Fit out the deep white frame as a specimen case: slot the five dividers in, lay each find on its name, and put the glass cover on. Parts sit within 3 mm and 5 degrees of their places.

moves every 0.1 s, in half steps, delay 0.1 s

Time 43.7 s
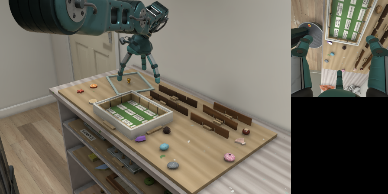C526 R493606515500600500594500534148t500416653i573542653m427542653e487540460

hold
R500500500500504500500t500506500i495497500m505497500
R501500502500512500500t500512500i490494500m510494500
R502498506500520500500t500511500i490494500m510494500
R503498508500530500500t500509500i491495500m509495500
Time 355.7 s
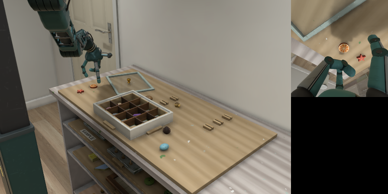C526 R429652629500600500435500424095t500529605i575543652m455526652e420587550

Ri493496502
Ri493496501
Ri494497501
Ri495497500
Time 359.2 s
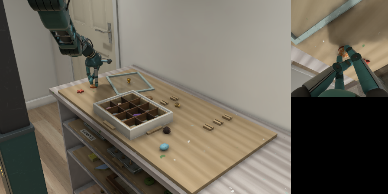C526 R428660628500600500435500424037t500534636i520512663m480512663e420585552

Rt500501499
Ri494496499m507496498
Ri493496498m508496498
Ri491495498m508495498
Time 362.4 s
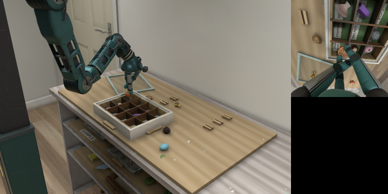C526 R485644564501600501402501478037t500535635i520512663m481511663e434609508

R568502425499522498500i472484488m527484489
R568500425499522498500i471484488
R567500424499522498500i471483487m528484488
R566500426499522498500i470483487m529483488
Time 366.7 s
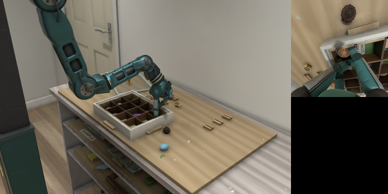C526 R515658530502600500401502512055t500535635i531518664m469518664e440609499

Ri508505500m493504500
Ri506504500m492505500
Ri507504500
Ri508505500
Ri505503500m495503500
R500496500
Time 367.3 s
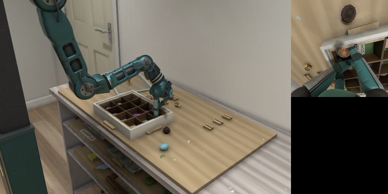C526 R515658530502600500401502512055t500535635i531518664m468518664e440609499

R502492499m495503500
R502486499i505503500
R500478500
R500474500
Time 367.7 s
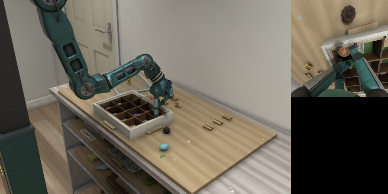C526 R515656530502600500401502512056t500535635i531518664m468519664e440609499

R502472499i505503500
R502470499
R500472500i505503500m495503500
R500484500i505503500m495503500
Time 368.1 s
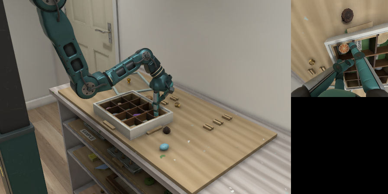C526 R516650530502600500401502512061t500535635i535520664m465520664e441609500

Ri504503500m498501500
Ri502501500m498501500
Ri502501500m498501500
R500498500i479488498m515492499
R500490500
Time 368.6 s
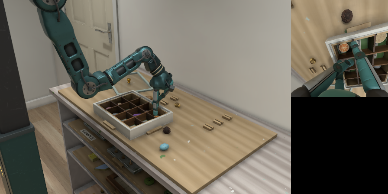C526 R516649530502600500401502512067t500535635i539523664m461522664e442609500

R500484500m514492499
R500482500t500501500i490494498m512493498
R500484500i495497499m510494498
hold
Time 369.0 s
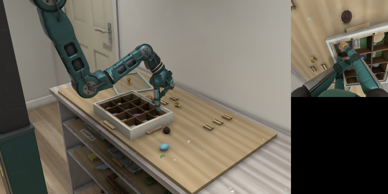C526 R515646530502600500401502512039t500535635i519511662m477513663e442609501

hold
hold
hold
Rt500499500
hold
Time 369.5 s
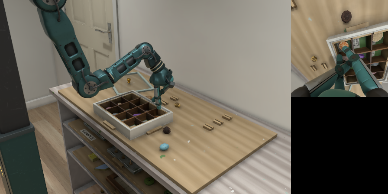C526 R516645530502600500401502512031t500536635i516509662m484509662e443609501

hold
Ri507504500m493504500
hold
Ri507504500m493504500
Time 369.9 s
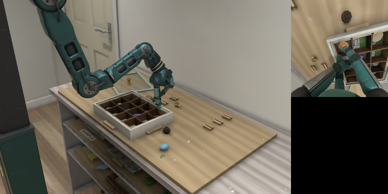C526 R516645530502600500401502512034t500535635i518510662m482510661e443609501

Ri507504500m493504500
Ri507504499m493504499
Ri507504499m493504499
Ri507504499m493504499
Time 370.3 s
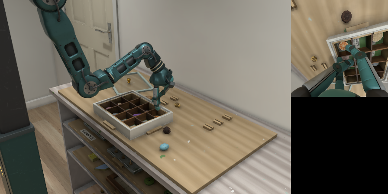C526 R516645530502600500401502512046t500535635i526515661m474515661e443609501

Ri507504499m493504499
Ri507504498m493504498
Ri507504498m493504498
Ri507504498m493504498
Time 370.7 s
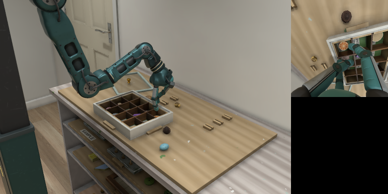C526 R515645530502600500401502512058t500535635i533519659m467519659e443609501

Ri507504498m493504498
R499498503i507504497m493504497
R497498517501500502500i507504497m493504497
R493498536501498504500i507504497m493504497
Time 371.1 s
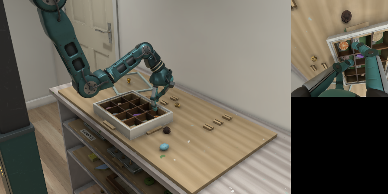C526 R515645530502600500401502512070t500535635i541524656m459524656e443609501

R489498563499496506500i504502497m496502497
R487498584500496507500i501500497m499501497
R485498592501496509500
R485496595501494509500
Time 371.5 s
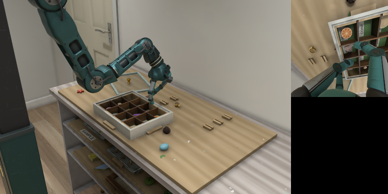C526 R513644545497600500400497510076t500535635i545526653m455526653e446606507

R485496595501494509500
R483496593501494509500
R483498593501494509500
R484504591503496508500
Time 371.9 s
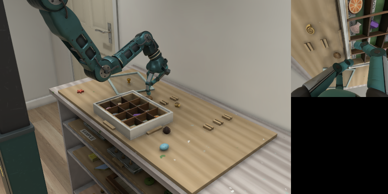C526 R509644566490600500401490505076t500535635i545526652m455526652e452601519

R487522569502496506500
R491540544
R497538521501498502500
R499528506
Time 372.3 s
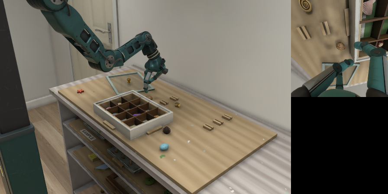C526 R506650580486599499401486502076t500535635i545526652m455526652e455595529

R500514500
hold
hold
hold
hold
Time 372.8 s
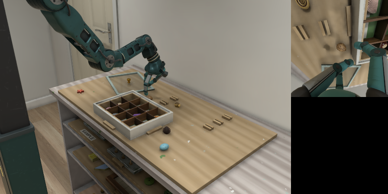C526 R506652580486599500401486502076t500535635i545526652m455526652e455594529

R502510499500504500500
R502524499500508500500
R502532499502510499500
R502534499502510499500
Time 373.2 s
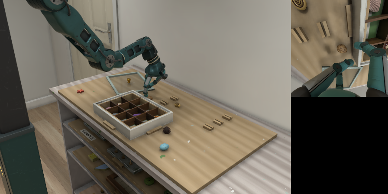C526 R507655580486599501401486506075t500535635i544525652m455526652e455594529

R499532496i501500500
R495526496
R494520494
hold
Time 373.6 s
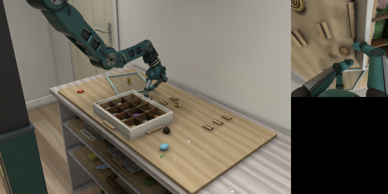C526 R508659580486599501401486509073t500535635i542524651m455526652e456593531

hold
hold
hold
Ri480488511m518489509
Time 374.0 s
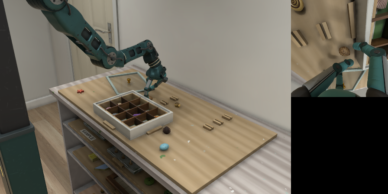C526 R508659580486599500401486509074t500535635i542524651m455526652e457592531

Ri464479508m530483510
Ri460477502m528484507
Ri480488499
Ri497498499
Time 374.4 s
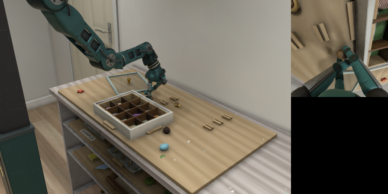C526 R507661580486599501401486509039t500535635i516509662m473516664e456594530

Ri493496498m512493498
Ri491495497m513492497
Ri491495497m515492497
Rt500501500i498499499m516491497
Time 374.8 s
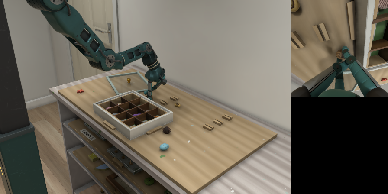C526 R507661579487599502401486509039t500535635i515508662m473516664e456594530

Rm518490496
Ri500500499m520488495
Rt500499500m511493498
Rt500499500i498498499m510495498
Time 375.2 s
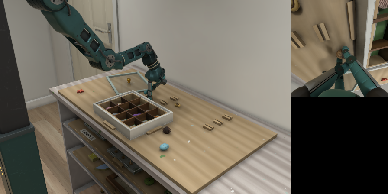C526 R507661580487599502401486509039t500536635i516509662m475515664e456594529

Ri497497499m510496498
Ri497497499m510495498
Rt500499500i497497499m510495498
Ri498497499m506498499
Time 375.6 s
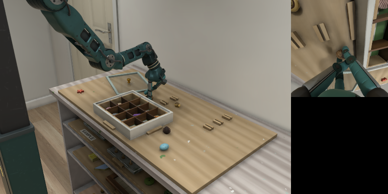C526 R507661579487599502401486509039t500535635i516509662m474515664e456594530

Ri498497499m506498499
hold
hold
hold
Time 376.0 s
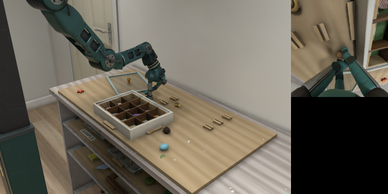C526 R507661579487599502401486509039t500534635i514508662m471516664e456594530

hold
R500496500
R500494500
R500490500
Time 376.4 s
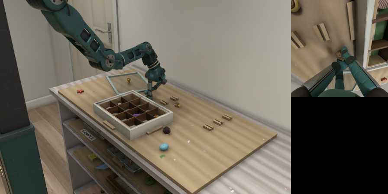C526 R507661579487599502401486509039t500534635i514508662m471517664e455594529

R500486500
R500482500
R500470500
R498456497
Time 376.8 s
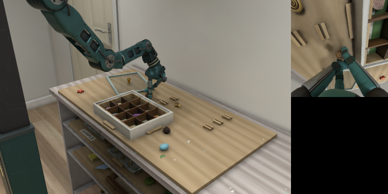C526 R507657579487599502401487509039t500534635i513508661m471517664e455594529

R489438483
R476430468
R459454443498502501500
R445484422
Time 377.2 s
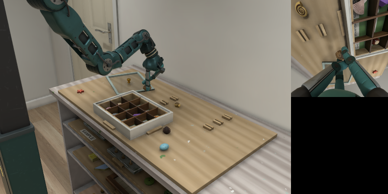C526 R503644575487599502401487509039t500534635i513508661m471517664e453597526

R437500414499502503500
R438504416499504503500
R443506420
R450506430
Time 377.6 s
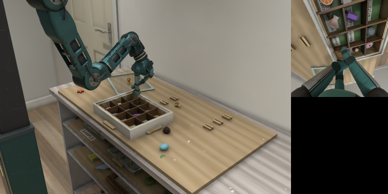C526 R490644557486599503402486512039t500534635i513508661m471517664e442606512

R464504450
R477504470
R491502487500502500500
hold
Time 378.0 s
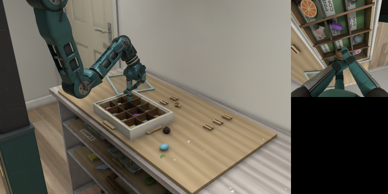C526 R483644547486599502402486512039t500534635i513508661m471517664e434610502

R500500500498500501500
hold
hold
R494510492t500498500i495497499
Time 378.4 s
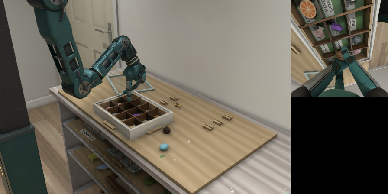C526 R483644547486599502402486512039t500534635i513508661m471517664e433610502

R489522483
R492542484
R497556492t500498500
R499554498t500498500
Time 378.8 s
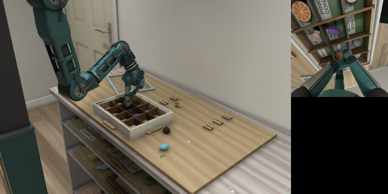C526 R481651544486599502402486512038t500532634i514508662m471517664e431611499

R500542500t500498500i494496498
R500528500
R500518500
R500508500
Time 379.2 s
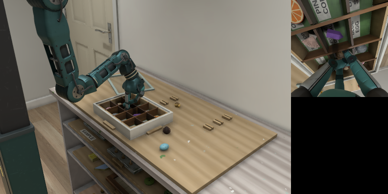C526 R481659544486599502402485512036t500530634i514508662m471517664e429611497

Rt500498500
hold
Rt500498500
Rt500498500
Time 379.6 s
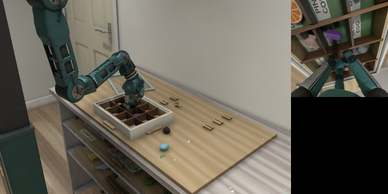C526 R481660544486599502402486512035t500528634i514508662m471517664e429611496

Rt500498500
Rt500498500i496498499
hold
Rt500498500i503501501m493504500
Rt500498500i504502501
Rt500498499i507504501
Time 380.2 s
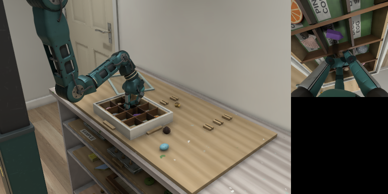C526 R481660544486599502402486512034t500526634i514508662m471517664e429611496

Rm493504500
Rt500500497i507504501
Rt500500497i506503501
Rt500499499m493504500
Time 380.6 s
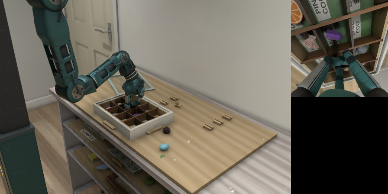C526 R481660544486599502402486513037t500524633i516509662m467519664e429611496

Ri505503501
Rt500499500i504502501
Rt500500499
hold
Rt500501498i506504501
Rt500502497i507504501
Rt500502495i509505501m491505500
Rt500502494i507504501
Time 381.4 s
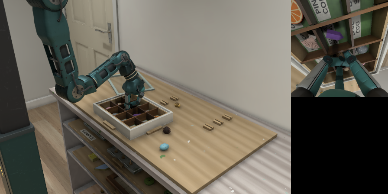C526 R481660544486599502402486513038t500524628i516509662m466519664e429611496

Rt500502494
Rt500502493i505503501
Rt500502492i504502501
Rt500502492
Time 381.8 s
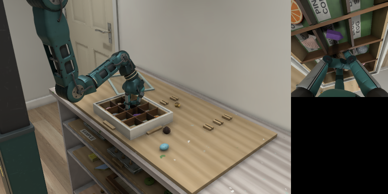C526 R481660544486599502402486513040t500527620i516509662m466520664e429611496

Rt500502492
Rt500501496
Rt500500497i509505501
Rt500500497
Rt500500495
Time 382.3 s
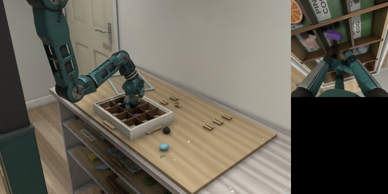C526 R481660544486599502402486512042t500529611i517510662m466519664e429611496

Ri507504501
Rt500500498
hold
hold
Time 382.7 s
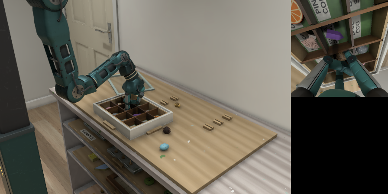C526 R481660544486599502402486513043t500529606i518510663m466519664e429611496

Ri506503501
Ri505503501
Ri504502501
Ri505503501
Ri507504501
Ri505503501m495503500
R502498499t500500499i505503501
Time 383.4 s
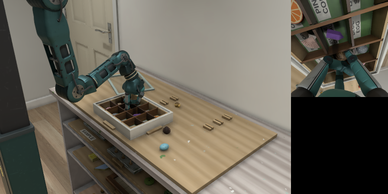C526 R481660544486599502402486513043t500529606i518510663m467519664e429611497

R502492499
R502486499
R502480499t500500501i505503501
R502476499i505503501m495503500
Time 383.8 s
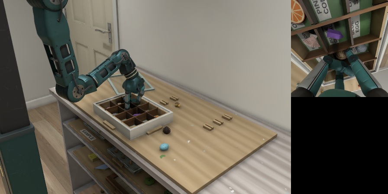C526 R481658544486599502402486513045t500529605i521512663m466520664e429611497

R500472500i505503501m495503500
R500470500i505503501m495503500
R498472501t500500499i505503501m495503500
R498484501i505503500m495503500
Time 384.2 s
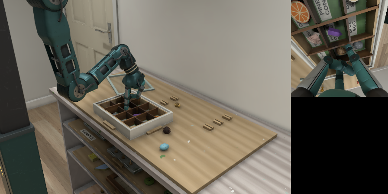C526 R482652544486599502402486513050t500529607i525515664m465520664e430611498

Ri505503500
Rt500500501i502501500m498501500
Ri502501500m498501500
R500498500i507504500m493504499
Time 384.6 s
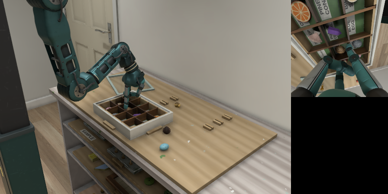C526 R481651544486599502402486512054t500529606i526515664m460523664e430611498

R500486500m493504499
R500476500m493504499
R500474500i507504500m493504499
R500480500i507504500m493504499
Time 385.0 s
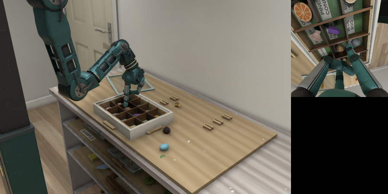C526 R481647544486599502402486512057t500530607i527516664m457525664e431611499

R500488500i507504500m493504499
Ri507504500m493504499
Ri507504500m493504498
Ri507504500m493504498
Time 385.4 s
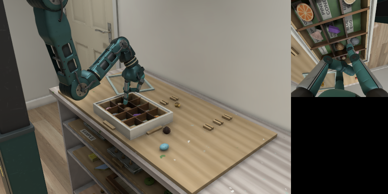C526 R481645544486599502402486512063t500529607i528516664m450529663e432611500

Ri507504500m493504498
Ri507504500
Ri507504500
Ri507504500m493504498
Ri507504500m493504498
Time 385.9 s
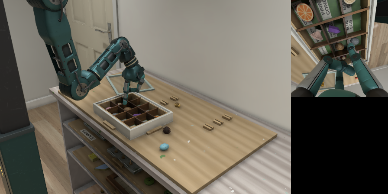C526 R481645544486599502402486512067t500530607i531518664m448530662e432611500

Ri507504500m493504498
Ri507504500m493504498
Ri507504500m493504498
Ri507504499m493504498
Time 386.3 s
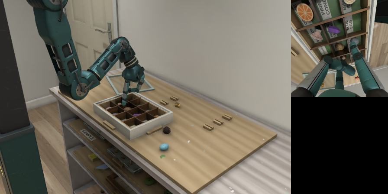C526 R481645544486599502402486512075t500529607i538522664m444532661e432611500

Ri507504499m493504498
Ri507504499m493504497
Rm493504497
Ri507504499m493504497
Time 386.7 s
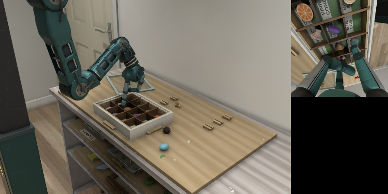C526 R481645544486599502402486512082t500530607i540523664m438536660e432611500

Ri507504499
Ri507504499m493504497
Ri507504499m493504497
Ri507504499m493504497
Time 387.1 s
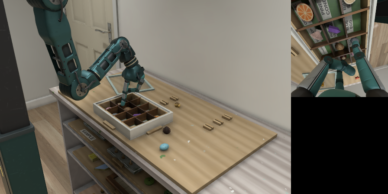C526 R481645544486599502402486512087t500529607i544525664m435537659e432611500

R502500496t500500499i507504499m493504497
R516500484500504500500t500499497i507504499m493504497
R533500470501508502500i507504498m493504497
R554498451501510502500t500499497i507504498m493504496
